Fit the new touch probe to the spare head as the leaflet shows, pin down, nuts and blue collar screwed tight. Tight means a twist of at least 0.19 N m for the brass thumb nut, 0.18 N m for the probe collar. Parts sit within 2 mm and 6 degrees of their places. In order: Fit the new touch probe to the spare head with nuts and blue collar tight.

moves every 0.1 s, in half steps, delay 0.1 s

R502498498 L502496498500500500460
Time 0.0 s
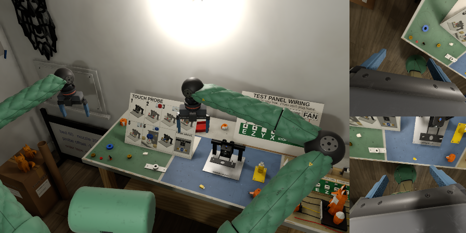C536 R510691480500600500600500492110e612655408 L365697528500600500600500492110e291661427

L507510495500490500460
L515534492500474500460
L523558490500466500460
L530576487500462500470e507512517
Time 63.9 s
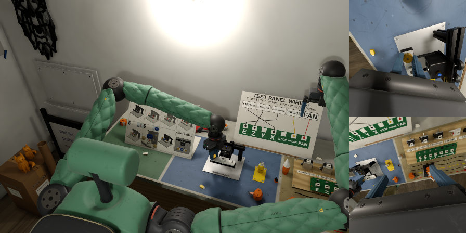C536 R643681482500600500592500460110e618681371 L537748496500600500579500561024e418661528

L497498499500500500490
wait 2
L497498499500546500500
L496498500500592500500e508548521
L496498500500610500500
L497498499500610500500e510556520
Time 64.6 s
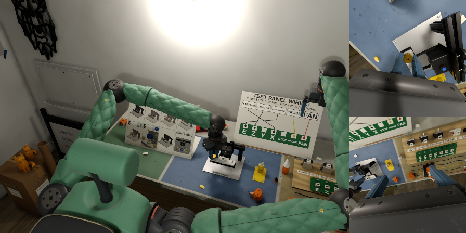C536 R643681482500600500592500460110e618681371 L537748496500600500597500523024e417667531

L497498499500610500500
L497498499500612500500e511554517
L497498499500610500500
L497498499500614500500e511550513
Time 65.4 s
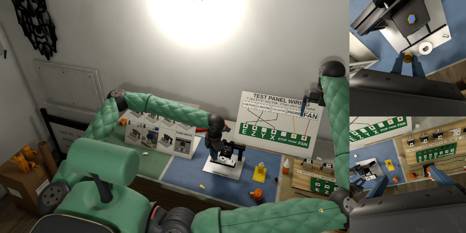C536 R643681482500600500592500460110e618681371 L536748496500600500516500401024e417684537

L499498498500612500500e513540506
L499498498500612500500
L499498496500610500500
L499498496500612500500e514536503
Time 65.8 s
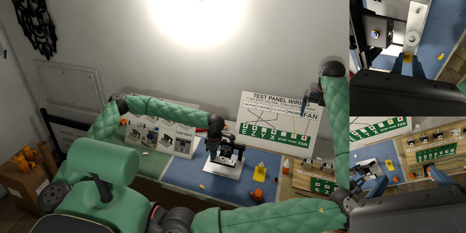C536 R643681482500600500592500460110e618681371 L536748496500600500438500421024e417691539

L499498496498610501500
L499498496500612500500e513532501
L499498496500608500500
L499498496500610500500e513532501
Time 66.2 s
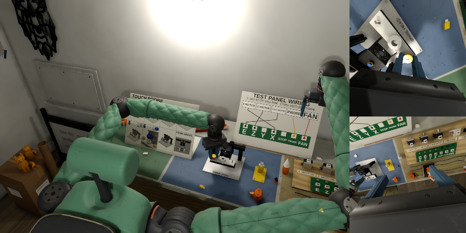C536 R643681482500600500592500460110e618681371 L537748496500600500402500482024e418695540

L499498496500610500500
L497498497500610500500e513528499
L497498497500610500500
L497498497500610500500e512522498
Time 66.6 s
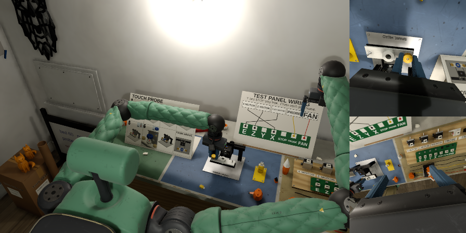C536 R643681482500600500592500460110e618681371 L537749496500600500426500567023e418701540

L497498497500610500500
L497498497500602500510
L497498497500564500500
L497498497500520500500
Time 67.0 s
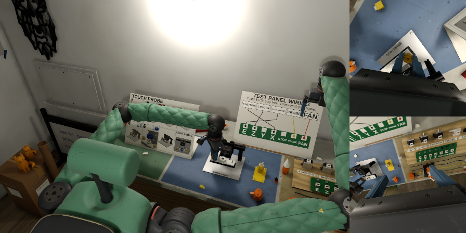C536 R643681482500600500592500460110e618681371 L537749496500600500492500600033e419704541

L497498497500460500500e509494496
L497498499500412500500
L497496499500394500500
L497498499500390500500e509488495
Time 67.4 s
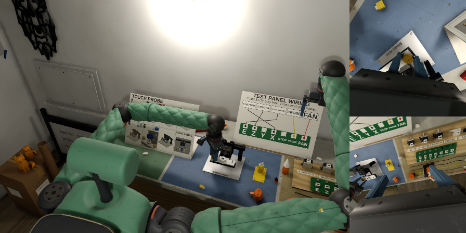C536 R643681482500600500592500460110e618681371 L537749496500600500456500590033e418702541

L497496499500388500500
L497494499500390500500e509484495
L497496499500388500500
L497496499500388500500e509486495
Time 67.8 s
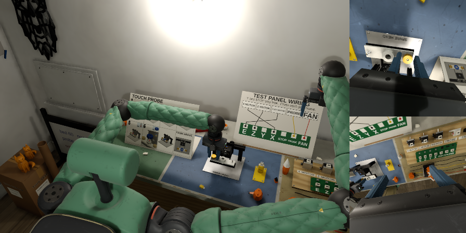C536 R643681482500600500592500460110e618681371 L537749496500600500404500528033e418697540

L497498497500390500500
L497496499500390500500e508480493
L497496499500388500500
L497496499500388500500
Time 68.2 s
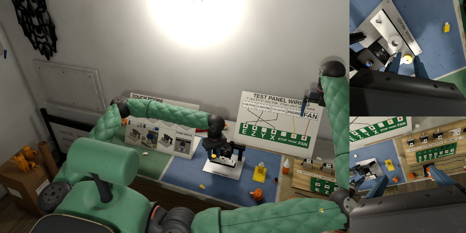C536 R643681482500600500592500460110e618681371 L537749496500600500415500448033e417692539

L497498499500388500500e510480492
L497496499500388500500
L497496499500388500500e509474490
L497498497500388500500
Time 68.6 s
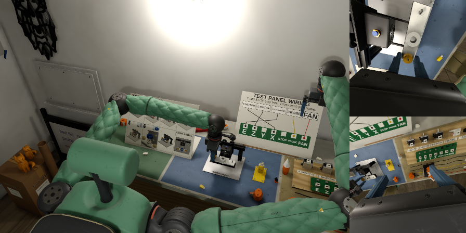C536 R643681482500600500592500460110e618681371 L537749496500600500481500402033e417686538

L497496499500388500500
L497496499500390500500e511478489
L497496499500390500500
L497496499500390500500e511468485
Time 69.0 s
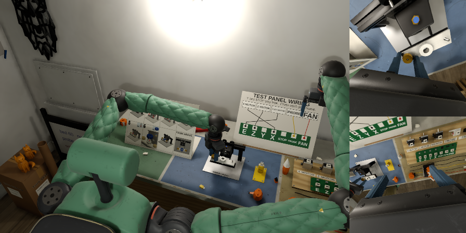C536 R643681482500600500592500460110e618681371 L537749496500600500560500420033e417679536

L499496498500388500500
L497496499502388499500
L497498499502388499500e513468482
L497498499499390498500
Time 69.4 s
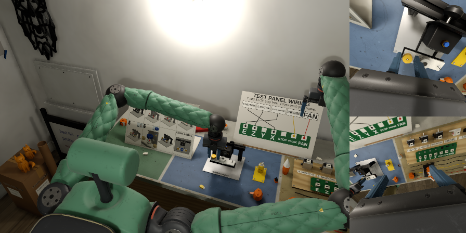C536 R643681482500600500592500460110e618681371 L537749496500600500600501490033e417670532

L497494499499388498500e514466480
L497496499500396500484
L497496497500436500500
hold
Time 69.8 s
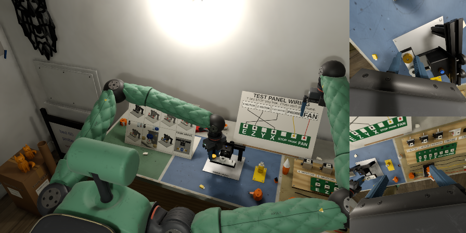C536 R643681482500600500592500460110e618681371 L537749496500600500582500557033e418663529

hold
hold
hold
L496498500500502500490
hold
